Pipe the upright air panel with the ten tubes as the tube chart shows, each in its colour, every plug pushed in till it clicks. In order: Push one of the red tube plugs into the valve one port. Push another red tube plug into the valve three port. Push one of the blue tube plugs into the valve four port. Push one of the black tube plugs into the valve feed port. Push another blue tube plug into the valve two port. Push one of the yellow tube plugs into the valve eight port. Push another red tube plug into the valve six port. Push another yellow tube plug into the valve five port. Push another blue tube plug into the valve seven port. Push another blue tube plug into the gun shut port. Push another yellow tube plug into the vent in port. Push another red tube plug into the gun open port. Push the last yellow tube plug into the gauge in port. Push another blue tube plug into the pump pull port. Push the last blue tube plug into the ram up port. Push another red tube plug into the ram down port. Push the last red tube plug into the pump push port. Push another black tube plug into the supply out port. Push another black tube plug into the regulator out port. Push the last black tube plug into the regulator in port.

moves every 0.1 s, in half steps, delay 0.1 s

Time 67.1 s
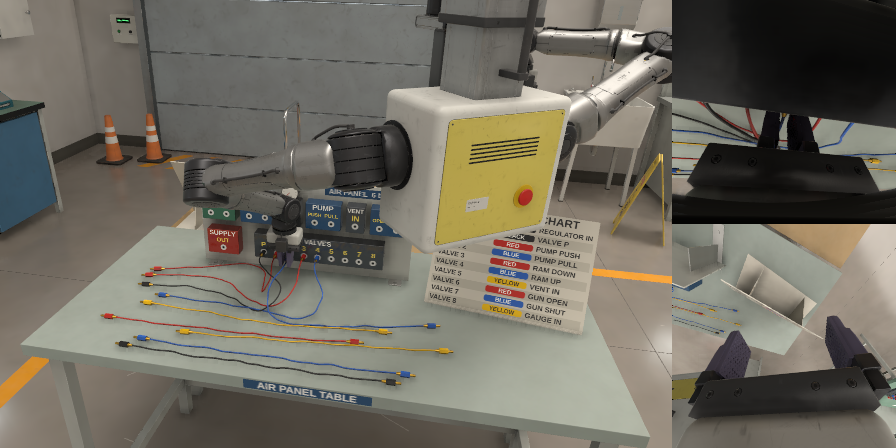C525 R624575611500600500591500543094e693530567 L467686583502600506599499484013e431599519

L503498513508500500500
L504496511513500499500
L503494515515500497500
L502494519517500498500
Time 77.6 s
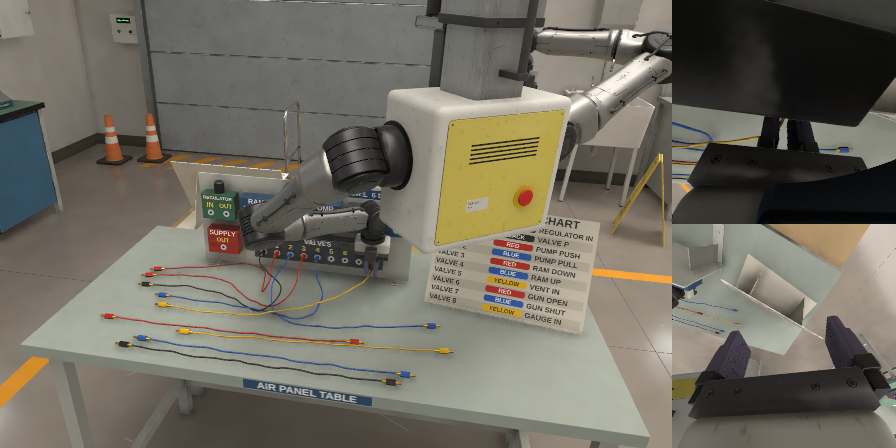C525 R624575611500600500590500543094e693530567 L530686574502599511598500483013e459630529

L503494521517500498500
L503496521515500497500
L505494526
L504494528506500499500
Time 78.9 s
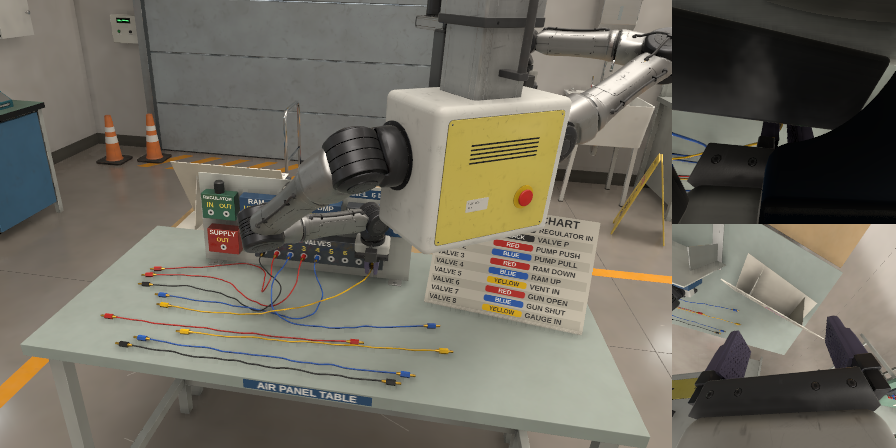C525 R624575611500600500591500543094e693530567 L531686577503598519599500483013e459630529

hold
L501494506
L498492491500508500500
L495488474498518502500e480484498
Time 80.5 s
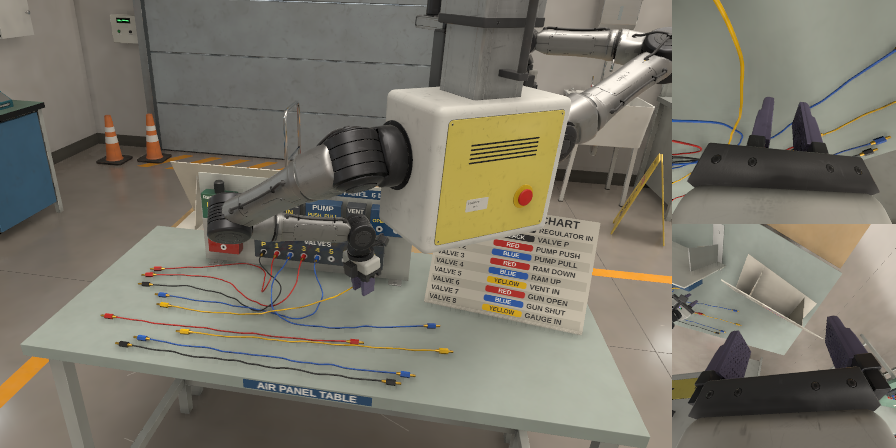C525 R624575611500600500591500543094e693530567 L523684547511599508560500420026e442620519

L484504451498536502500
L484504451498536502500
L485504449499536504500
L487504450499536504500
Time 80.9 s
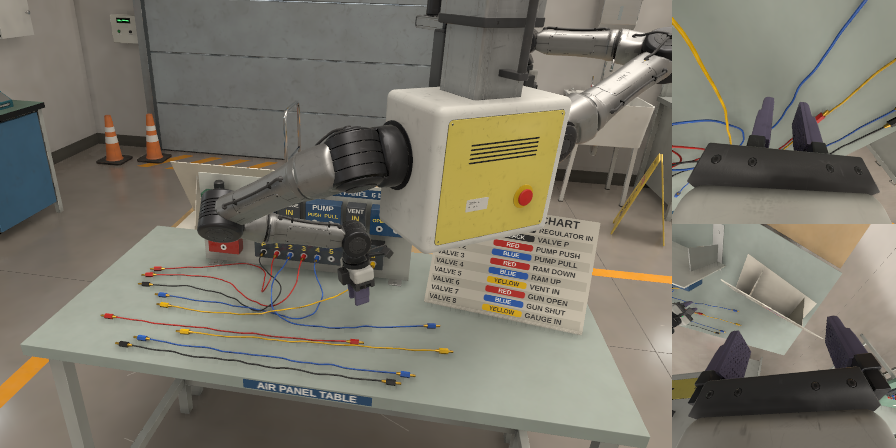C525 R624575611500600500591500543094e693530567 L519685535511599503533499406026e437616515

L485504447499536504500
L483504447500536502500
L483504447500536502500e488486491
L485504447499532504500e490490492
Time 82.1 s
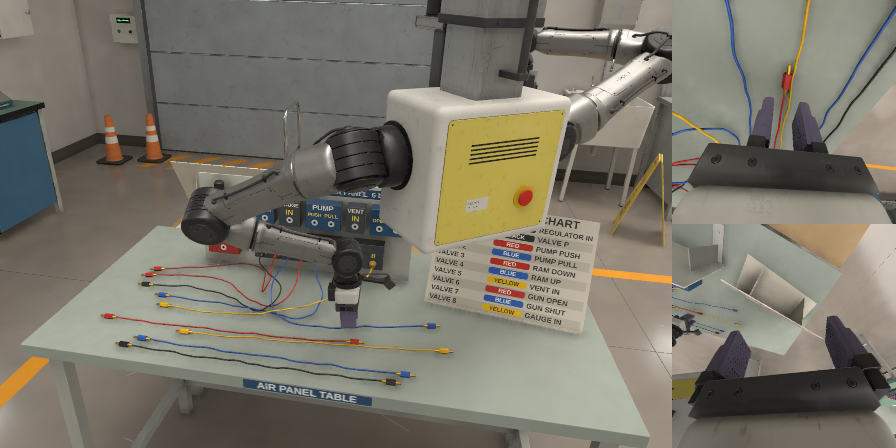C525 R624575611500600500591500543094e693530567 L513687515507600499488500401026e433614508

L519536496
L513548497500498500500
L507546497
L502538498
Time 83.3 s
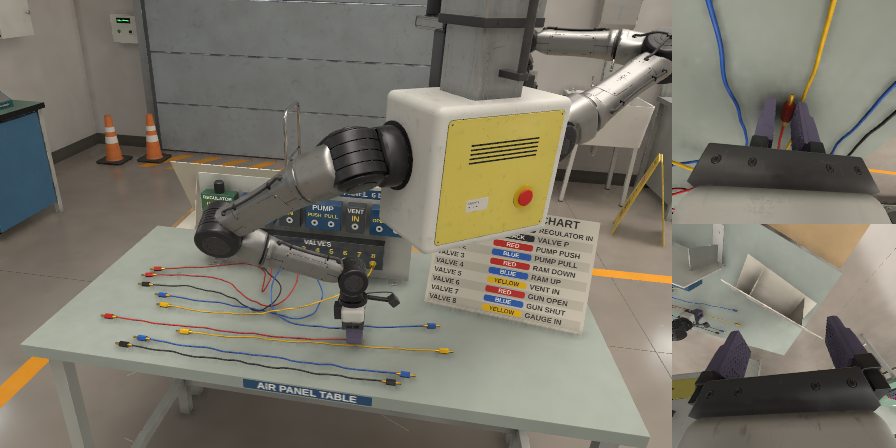C525 R624575611500600500591500543094e693530567 L517701517507600499491500400022e439623510

L485502501
L472504496
L474506496
L484508497
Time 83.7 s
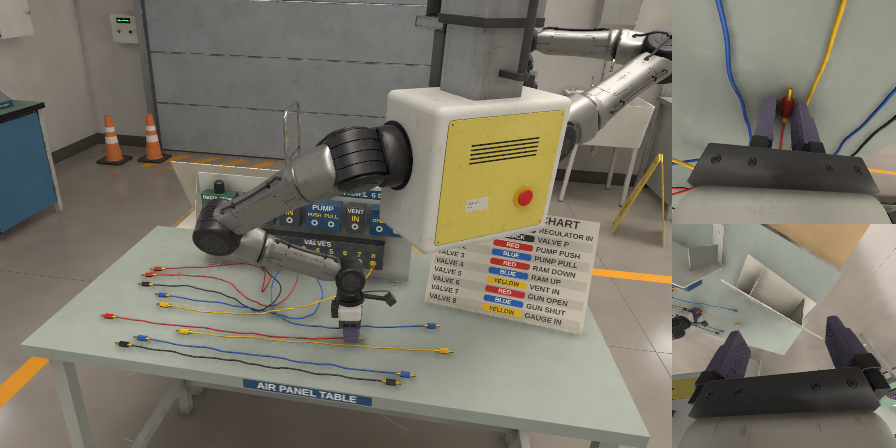C525 R624575611500600500591500543094e693530567 L514701518507600499491500400022e438621509

L494508499
L498506500
hold
L498506500
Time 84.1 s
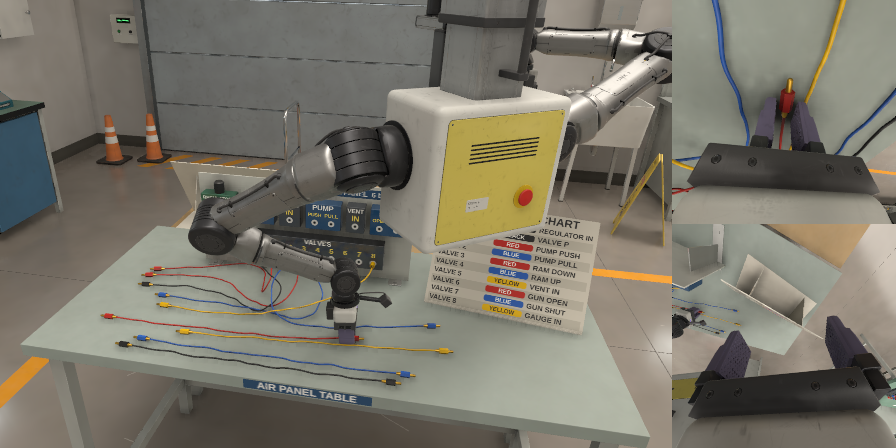C525 R624575611500600500591500543094e693530567 L513702518508600499491499400022e436620508

hold
hold
L498506500502500502478
hold
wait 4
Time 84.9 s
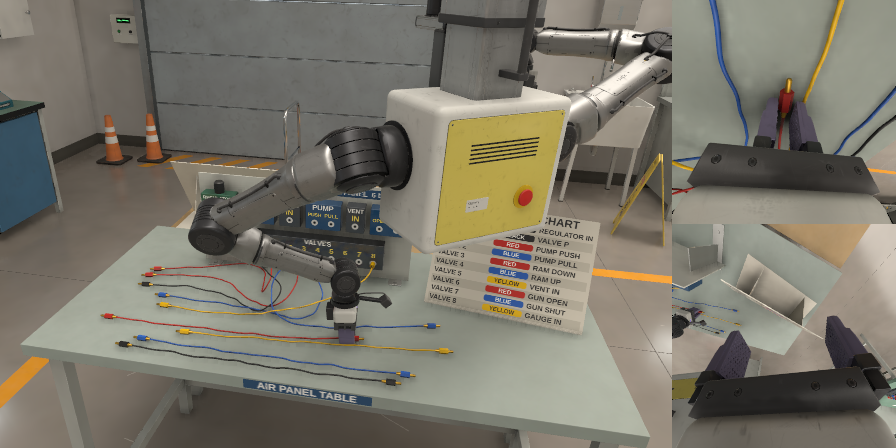C525 R624575611500600500590500543094e693530567 L512702517507600498491499400014e437620508

hold
hold
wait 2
L499486504502490500500
L501468506502482500500e491488494
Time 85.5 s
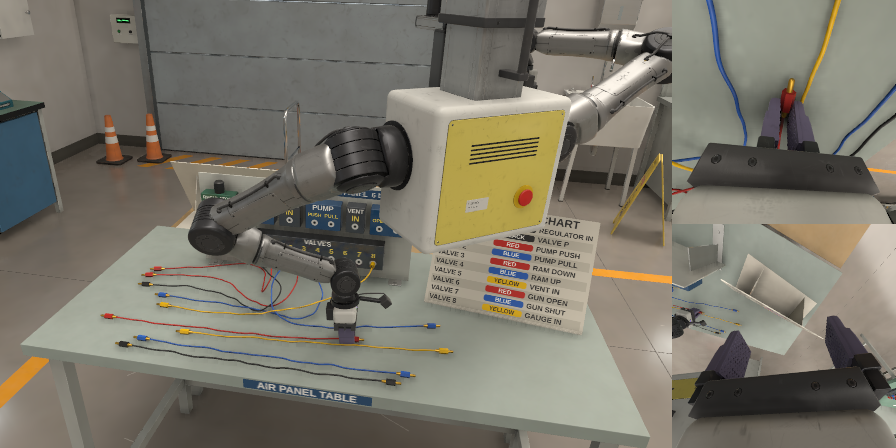C525 R624575611500600500591500543094e693530567 L512702517507600498491499400013e437620508

L500456510500474500500
L500454520500468500500
L496462534500464500500
L496472544500464500500
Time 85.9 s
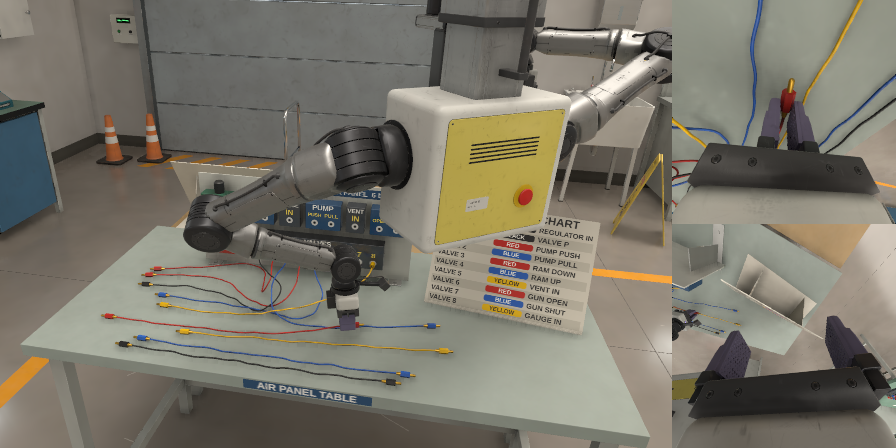C525 R624575611500600500591500543094e693530567 L512693521507600500513500401013e434617506

L494482552500464500500
L496486554500464500500
L494488554500462500500
L494490552502464500500
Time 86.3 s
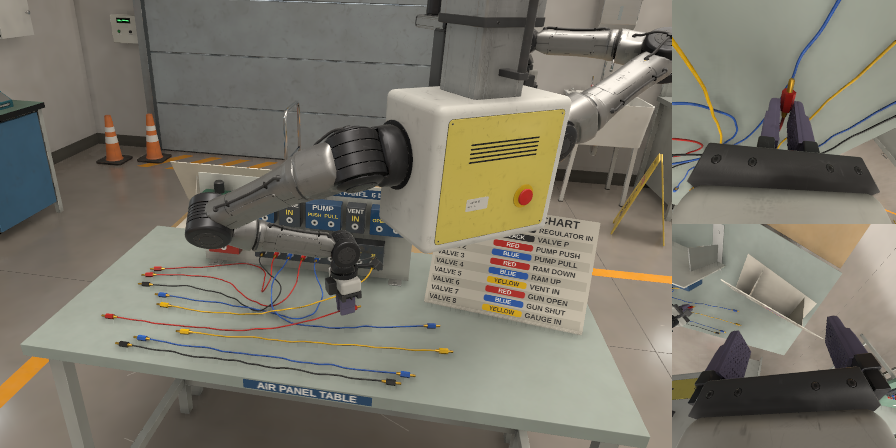C525 R624575611500600500591500543094e693530567 L511689532507600502539499408013e434616507

L494492552502464500500
L496490552500464500500e506500520
L494490552500464500500e506498520
L494490554500464500500
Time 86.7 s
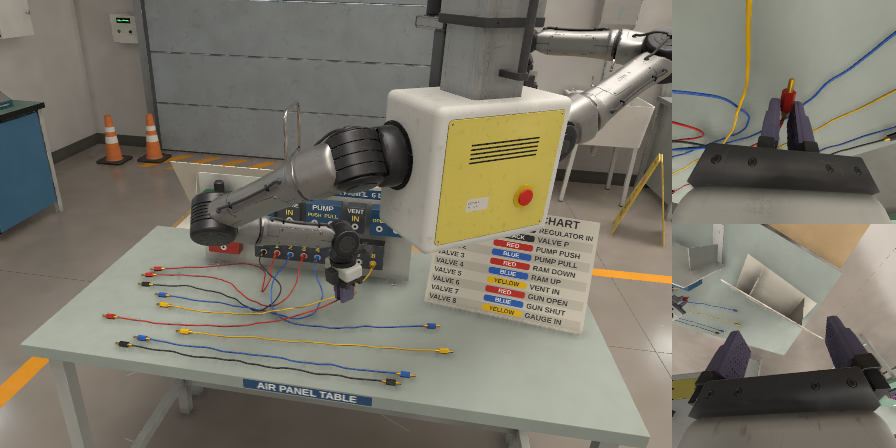C525 R624575611500600500591500543094e693530567 L510687543506600504563500422013e435617510

L494492552500464500500
L494492552500464500500
L494490554502464500500
L496492556502464500500
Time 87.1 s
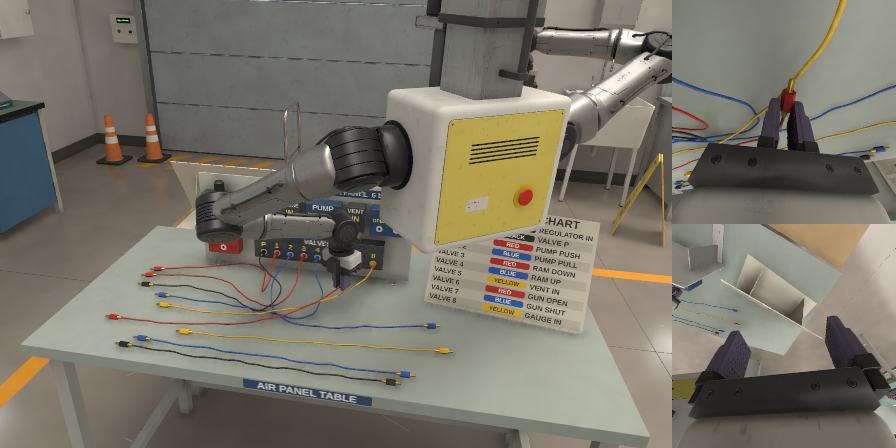C525 R624575611500600500591500543094e693530567 L509685555504600506582500443013e437617514

L498496557500464500500
L499498557500464500500
L501502558500466500500
L502506554500468500500e522506530
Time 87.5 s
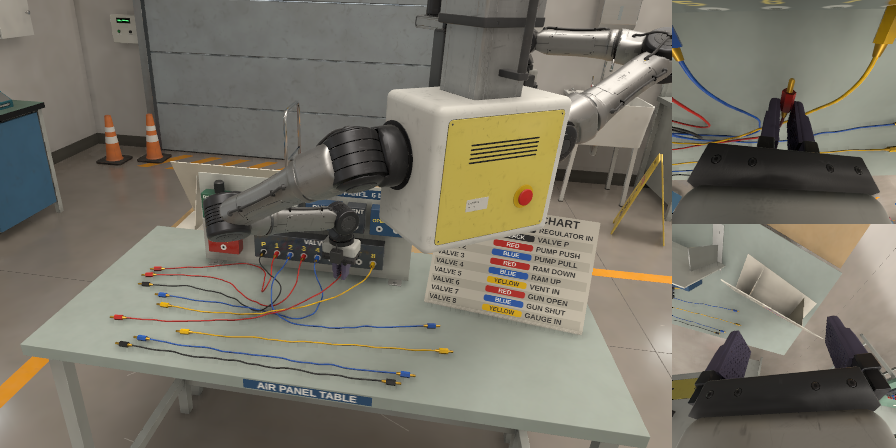C525 R624575611500600500591500543094e693530567 L508684567502600507594500467013e441619518

L503508544500476500500
L504506530502484500500
L503504513
hold
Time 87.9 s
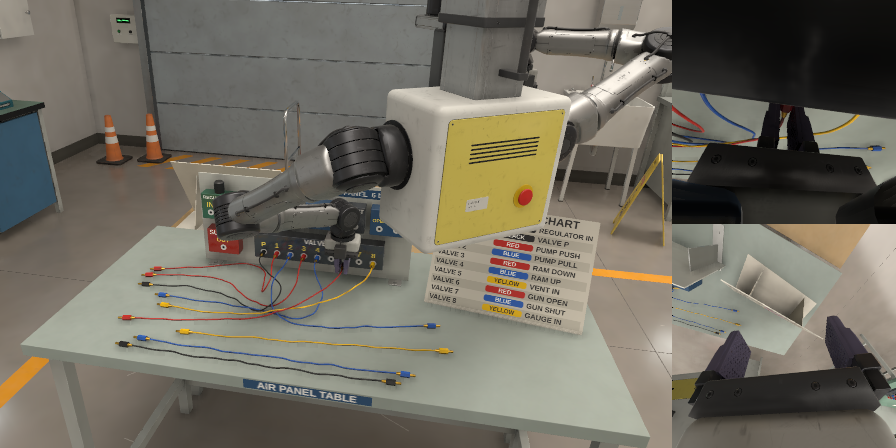C525 R624575611500600500591500543094e693530567 L509686575501600507598500483013e445621523

L498500502500500500500
hold
hold
L499498504
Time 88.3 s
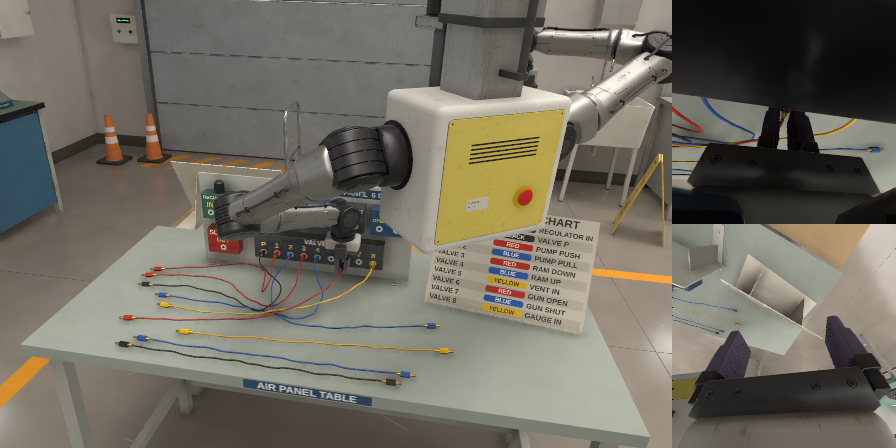C525 R624575611500600500591500543094e693530567 L509686576501600507599500483013e446621523

L498498508500498500500
L499498512502498500500
L503500513
L503498513506500499500
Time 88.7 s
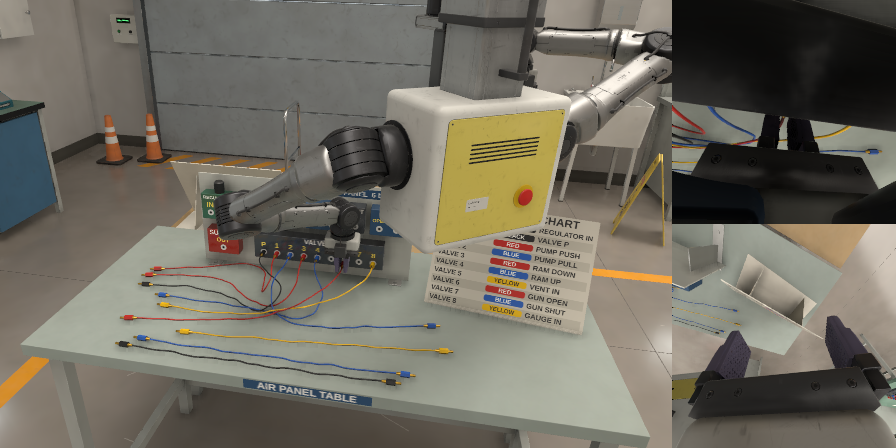C525 R624575611500600500591500543094e693530567 L509685578501600508599500484013e446621524

L503496513513500497500
L501492515515500497500
L502492519515500497500
L501494521515500497500
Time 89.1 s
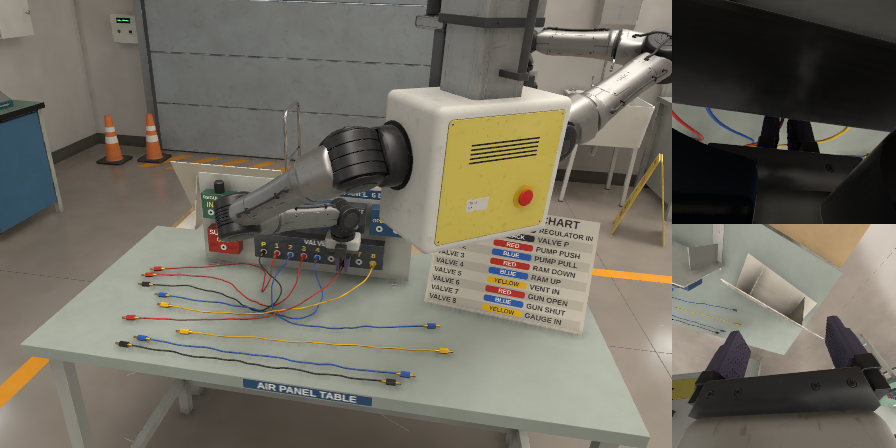C525 R624575611500600500590500543094e693530567 L509685579503599515599500483013e446621523

L501496523513500499500
L503494525511500498500
L504494530
L504494530
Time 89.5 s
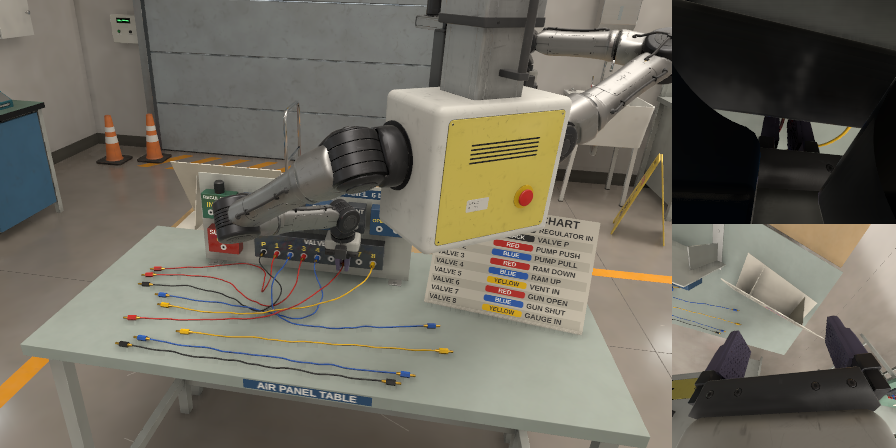C525 R624575611500600500590500543094e693530567 L510685580504598520599500483013e446622522

L503494525506498499500
hold
hold
L500494516500500502500
L499494512495500503513
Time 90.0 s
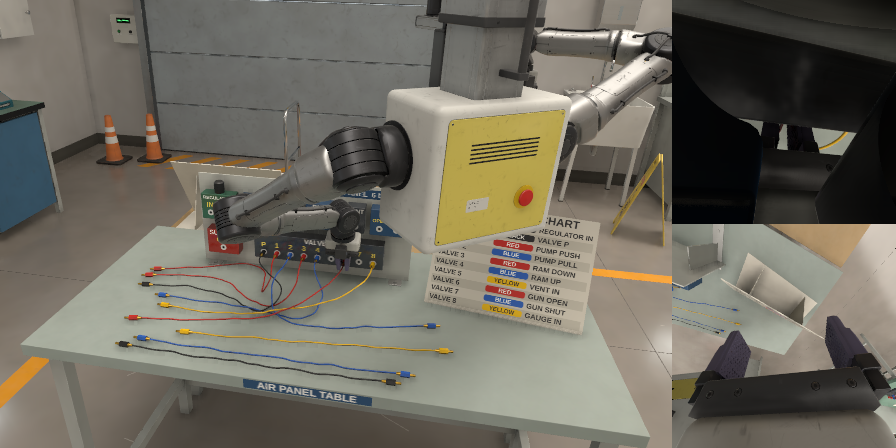C525 R624575611500600500590500543094e693530567 L510685581504598521599499483013e446622523

L500494510
hold
hold
hold
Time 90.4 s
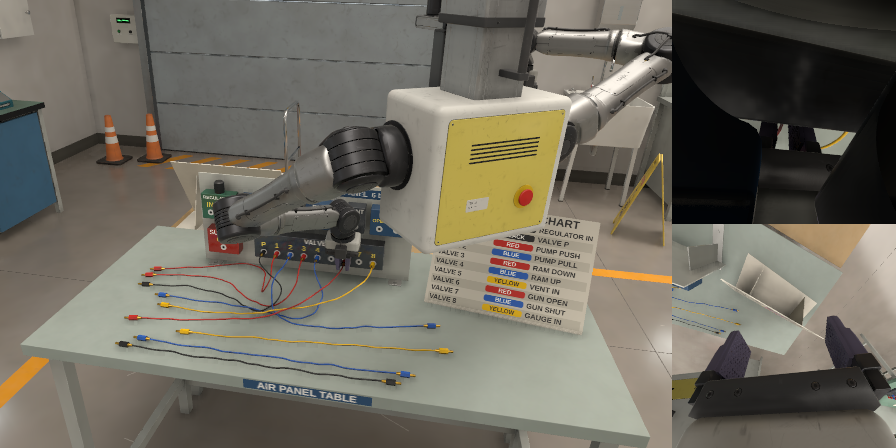C525 R624575611500600500591500543094e693530567 L510685581504598521599500483021e446622522

hold
L500494510
L497490497496494501500
L492484482496486501500
L481482457494476501500
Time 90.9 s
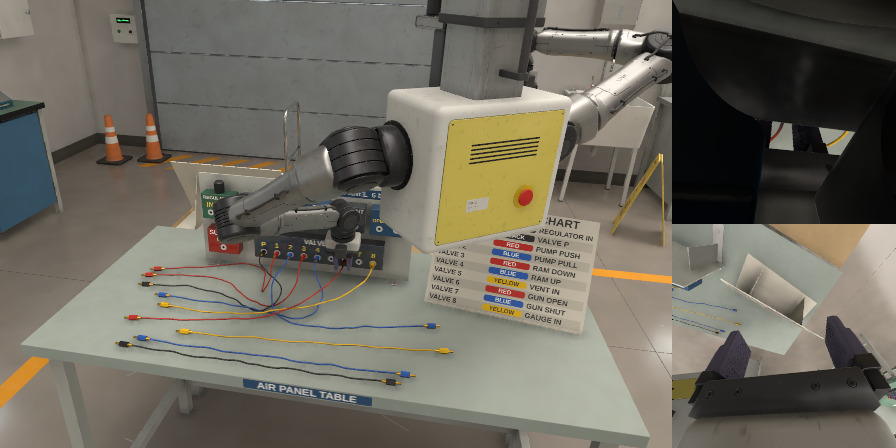C525 R624575611500600500591500543094e693530567 L510685581503598521599500485026e445622522

L469482436494470501500
L455482435496466501500e463488447
L444482440496464501500
L436486447496464501500
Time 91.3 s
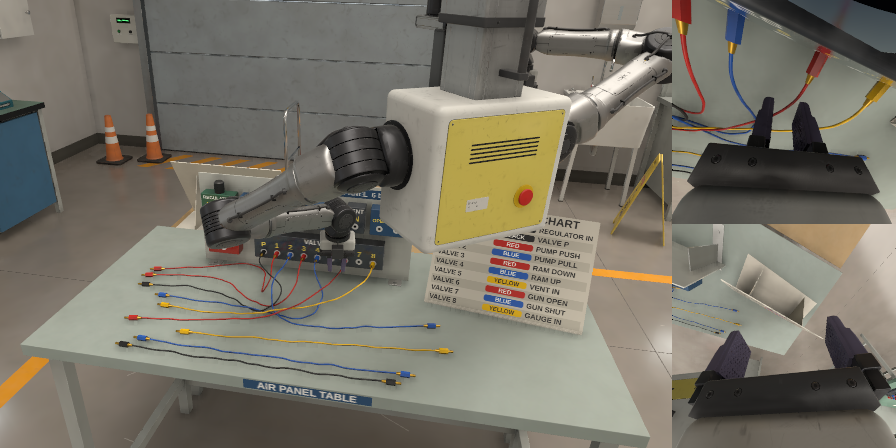C525 R624575611500600500591500543094e693530567 L501680568498598518600501509026e437620510

L433490450498464500500
L428494453498464500500
L426498455496464499500
L423502458496464499500e471468438
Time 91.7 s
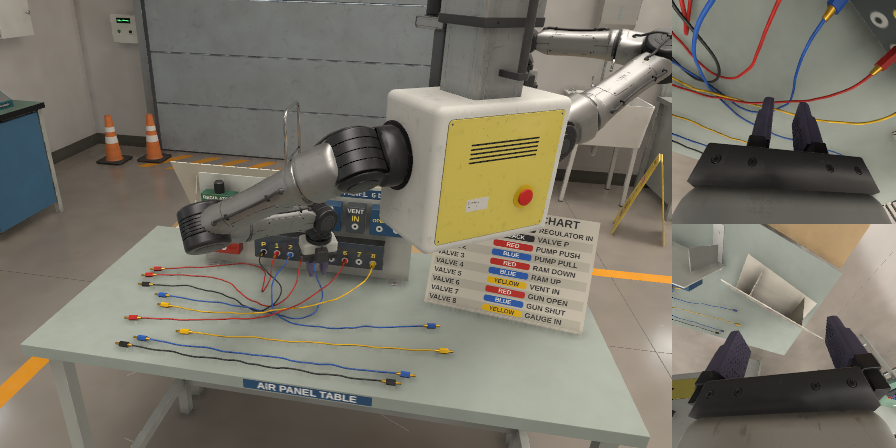C525 R624575611500600500591500543094e693530567 L488678559494599515595501533026e431617498

L423506460498466500500
L421508460498464500500
L423508460498464500500
L421508460498464500500
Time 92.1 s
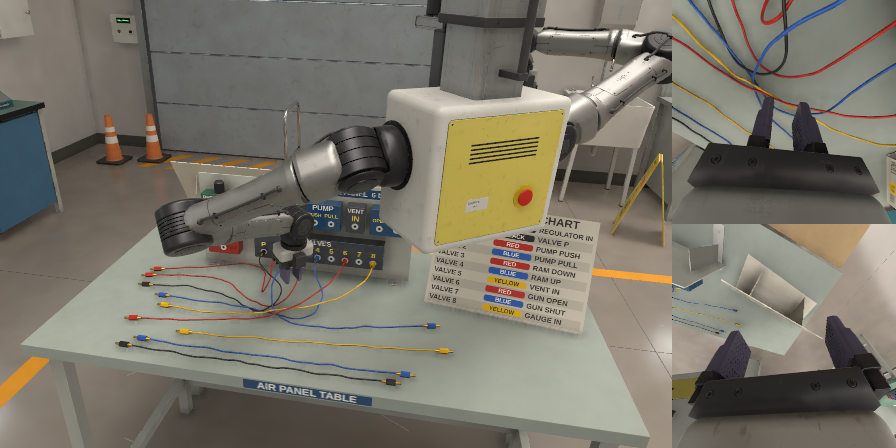C525 R624575611500600500591500543094e693530567 L472679550491599511582501557026e426610484

L419508459498464498500
L419510459497464497500
L419510459498466498500
L419510459498464498500
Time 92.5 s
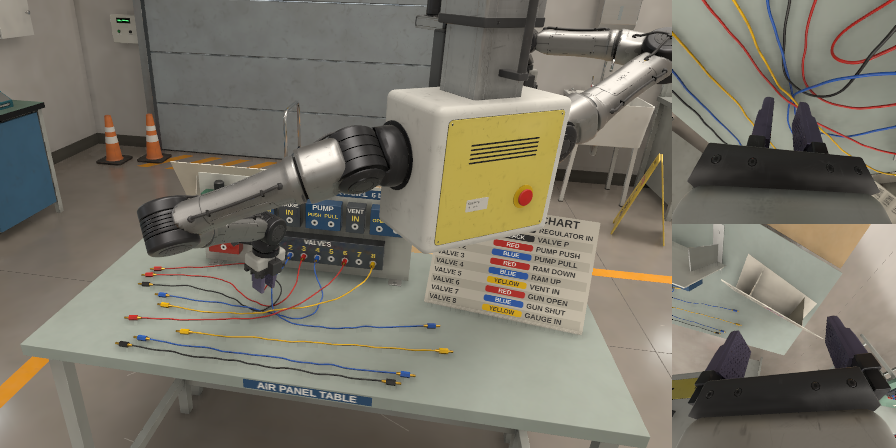C525 R624575611500600500591500543094e693530567 L452681540491599506561501579026e423601469

L417510459498464498500
L415510458498464500500e495466466
L415510458498466500500e496468470
L415510458500466498500e498470473
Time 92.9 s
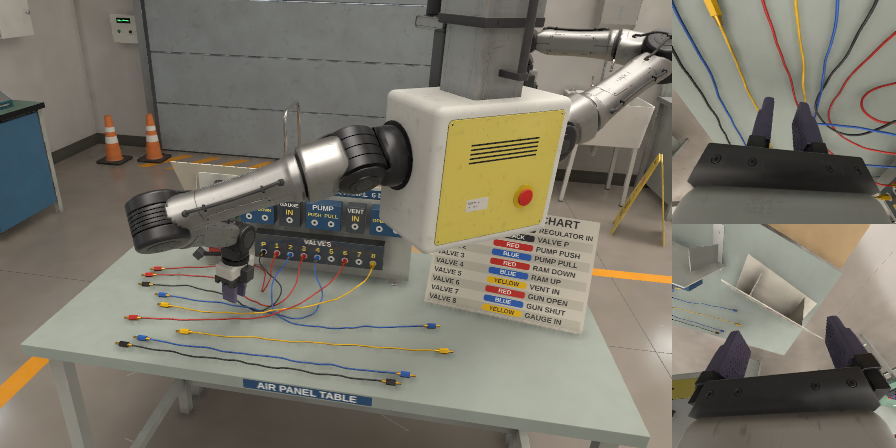C525 R624575611500600500591500543094e693530567 L436683532491600503541501591026e422596463

L421510460500468498500
L432506466500472498500
L445506473500478498500
L457506480500482500500
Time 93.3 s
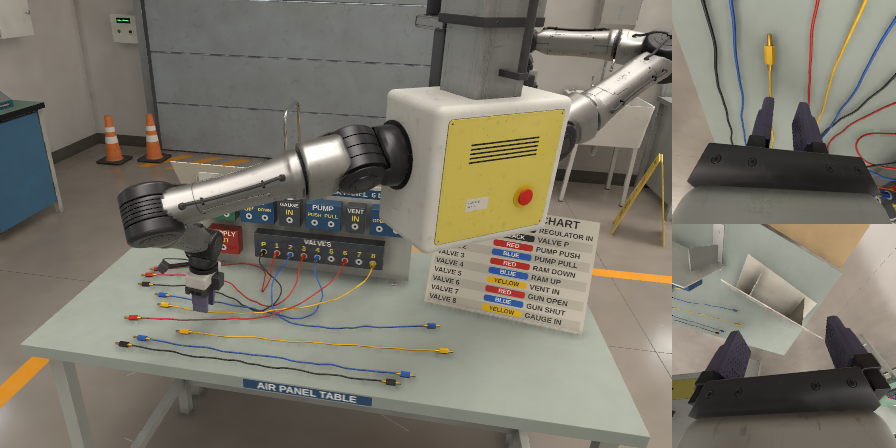C525 R624575611500600500591500543094e693530567 L419685524492600501518501598026e422591458

L471504485500488500500
L483502492500494500500
hold
hold
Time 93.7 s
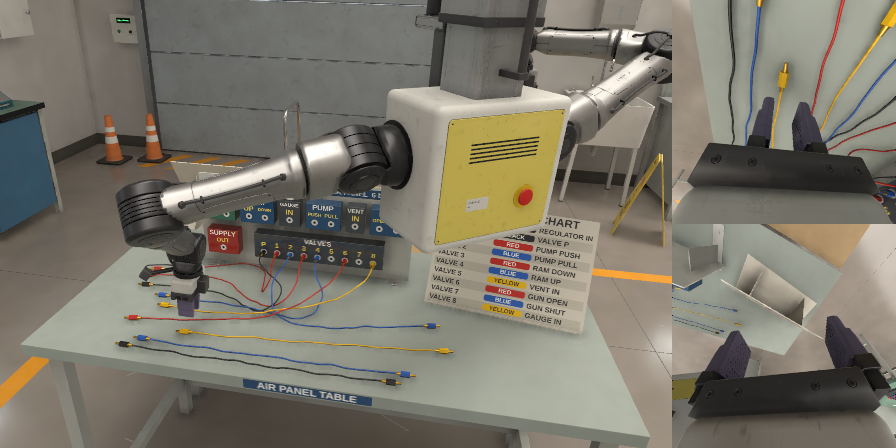C525 R624575611500600500591500543094e693530567 L412686520492600500509501600026e422590456

L502500500
hold
hold
L502514498
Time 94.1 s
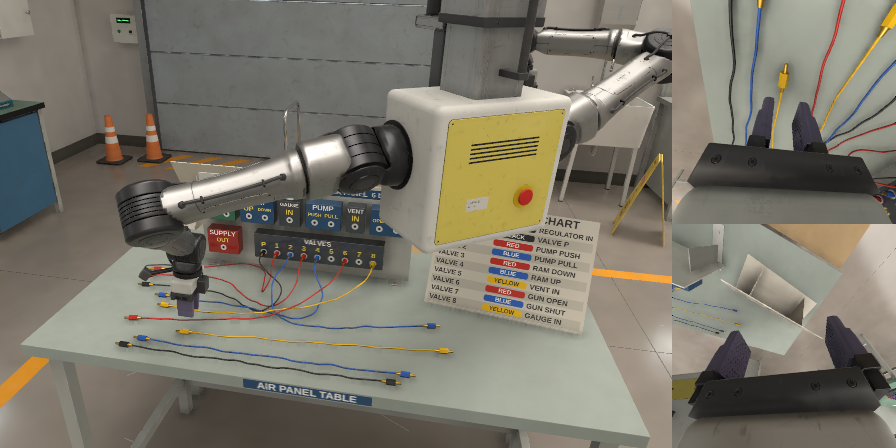C525 R624575611500600500591500543094e693530567 L412686520492600500509501600026e422590456

L507528497500498498500
L509544496
L505554497
L503554497
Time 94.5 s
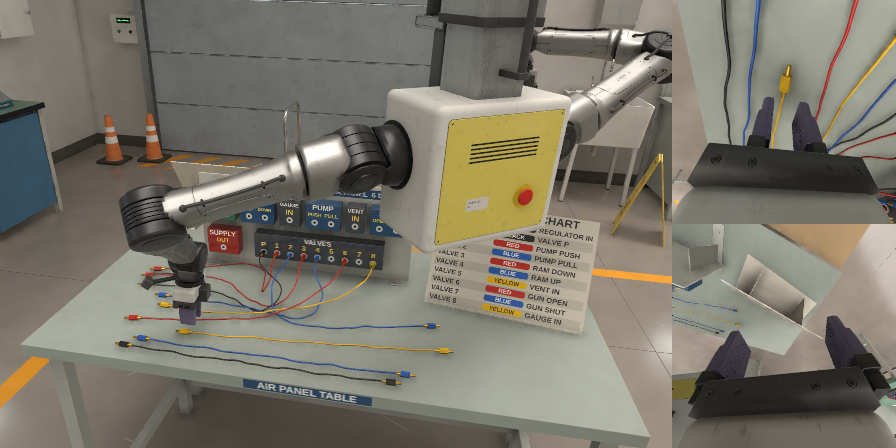C525 R624575611500600500591500543094e693530567 L413693520493600500508501600026e422593458

L502544498
L502530498
L500520500
L500512500
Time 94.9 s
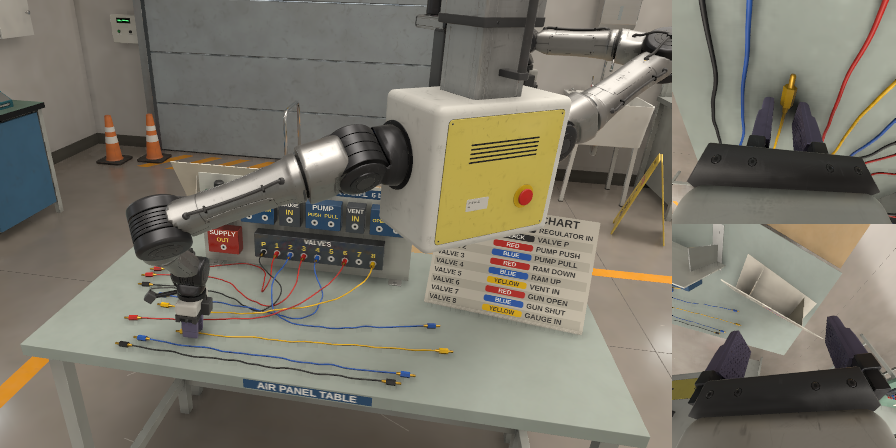C525 R624575611500600500591500543094e693530567 L414702519493600500508501600026e423599461

L500508500
L500504500500500500474
hold
hold
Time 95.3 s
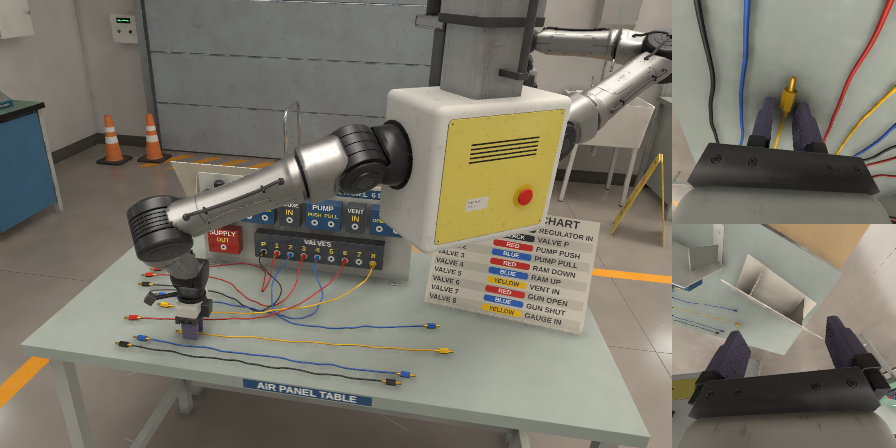C525 R624575611500600500591500543094e693530567 L413703519493600500508500600026e423599461

hold
hold
hold
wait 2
L504486499500506500500
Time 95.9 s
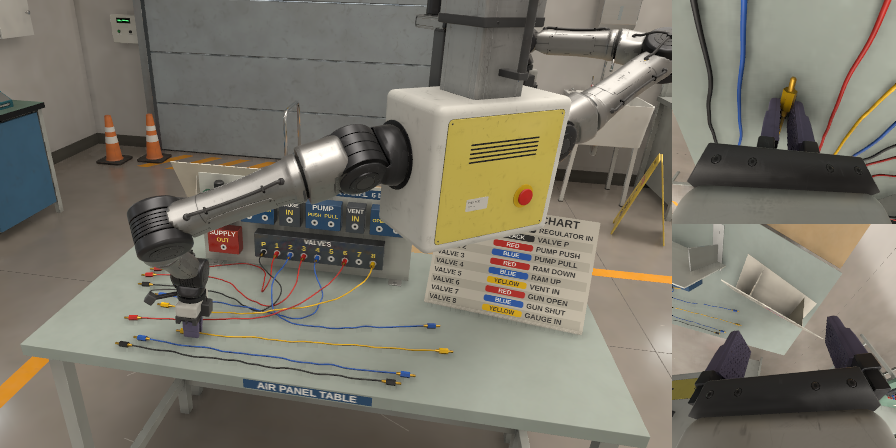C525 R624575611500600500591500543094e693530567 L413703520494600500508500600013e423600461

L509466504500514500500
L523450515500526500500
L541448526500534500500
L560458534498536498500
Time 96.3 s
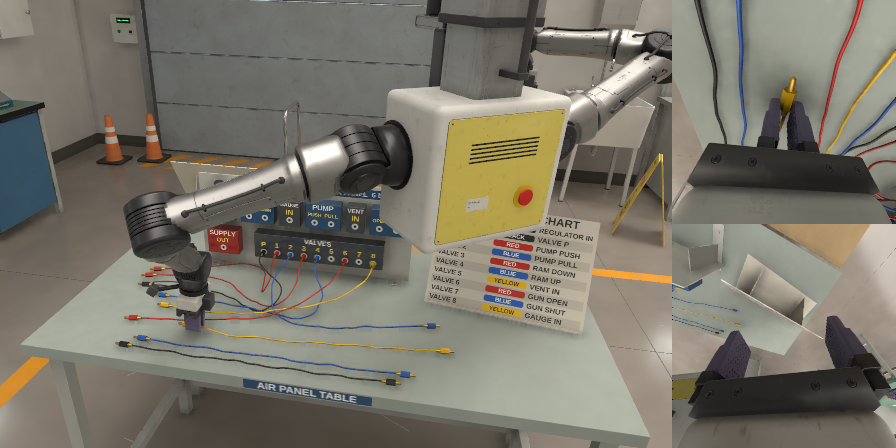C525 R624575611500600500590500543094e693530567 L416696521493600501518500598013e423596459

L571470539498538498500
L579478542500538500500e497508522
L583484543500538500500
L580486545500538500500
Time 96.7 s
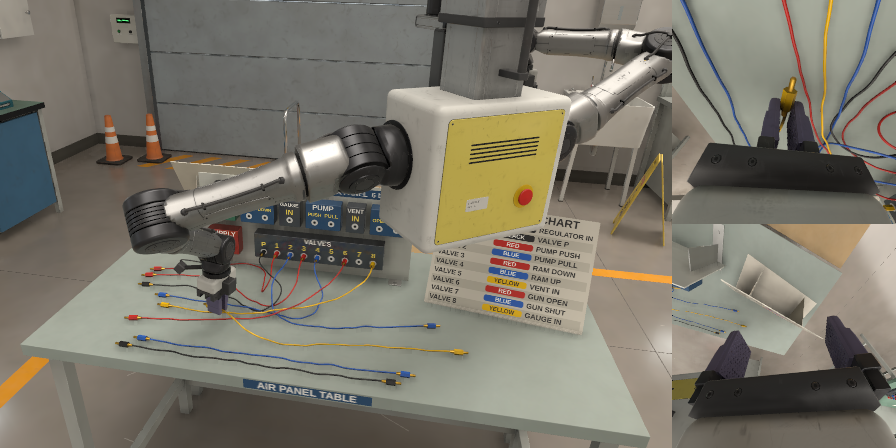C525 R624575611500600500591500543094e693530567 L431689529494600503545500589013e422596462

L579488542500538498500
L577488542500538498500
L579488542500538500500
L579488542500538500500
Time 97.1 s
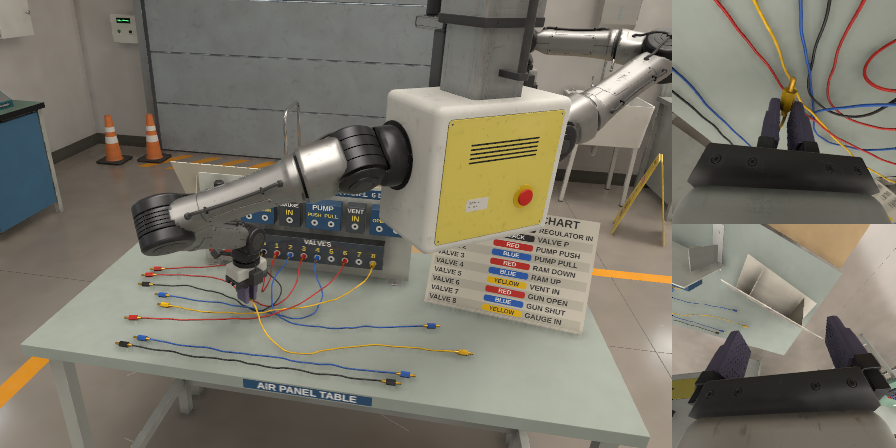C525 R624575611500600500591500543094e693530567 L448686538496600504569500573013e423601470

L579488542500538500500e508526557
L576488544500538500500
L576490546500538500500
L578494546500538498500
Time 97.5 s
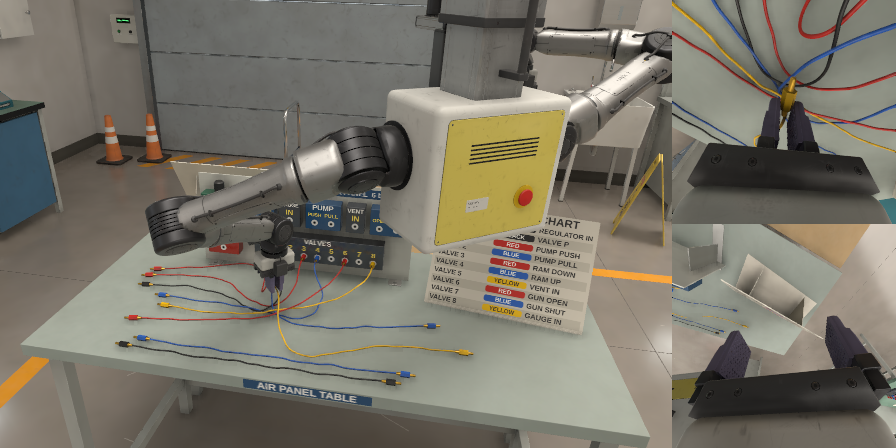C525 R624575611500600500591500543094e693530567 L467683549497600505588500547013e426609485

L578496546500538498500
L575496550500538500500
L574500553500538500500e531524581
L571504557500538500500e535520582
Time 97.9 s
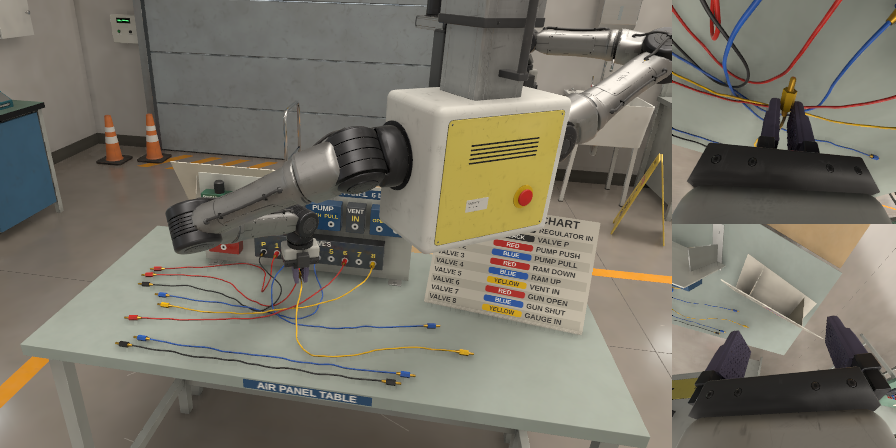C525 R624575611500600500591500543094e693530567 L482682558499600506597500523013e430615496

L563508559500538500500e538516578
L550510558500534500500
L535510553500528500500
L521510542500522498500
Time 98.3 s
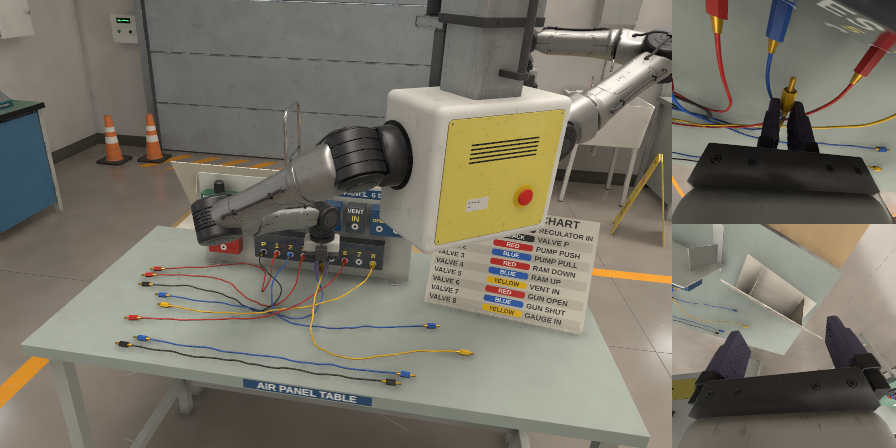C525 R624575611500600500591500543094e693530567 L495684570500600506600500495013e438618513

L510508529502514498500
L503504515502508500500
hold
hold
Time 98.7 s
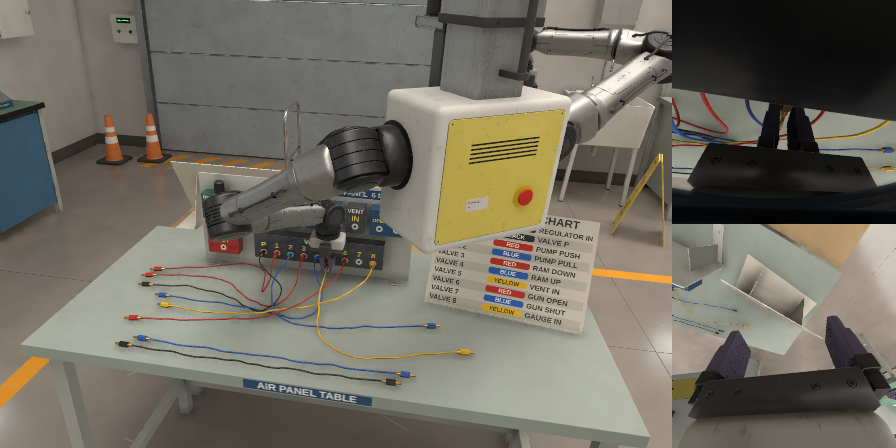C525 R624575611500600500591500543094e693530567 L498686577501600506599500483013e441619519

hold
L500500502
L501500506
L502500511
L502500511
